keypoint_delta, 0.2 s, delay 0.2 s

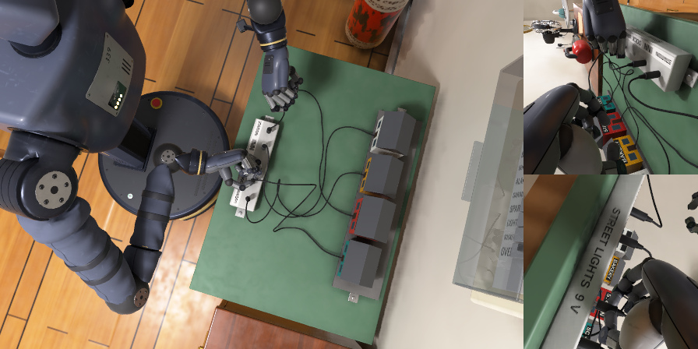R -14 1008 122, 69 31 -66, 70 -5 71, 0, tips 17 36 106, 19 56 108, 7 45 63, -10 43 56, -22 42 51. L 79 930 313, 66 67 -34, 45 0 89, 12, tips 17 -28 107, 17 -66 108, 7 -43 74, -10 -40 66, -22 -39 59. Base. Camera 1062, 0 99 14, 100 0 0

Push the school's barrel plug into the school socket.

R499511498499501501499501501t505520487i505480486m500500499r500500499l501500501 L501500500502501503498501495t500500500i500500500m500500500r500500500l501500499 B500500500
